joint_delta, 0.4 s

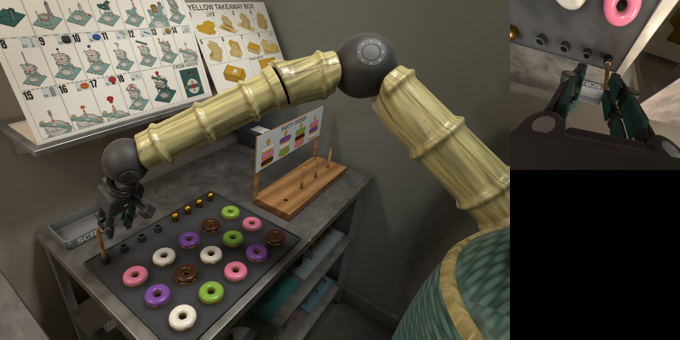R joints 128 -14 60 81 -69 -51 66, 721 397 143, 42 17 -89, -37 93 0, 36. Torso joints 456. Base. Camera 30 417 647, 75 -44 -49, -48 -87 4

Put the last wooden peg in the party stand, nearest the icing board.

R488468504450508490488500 B500500500
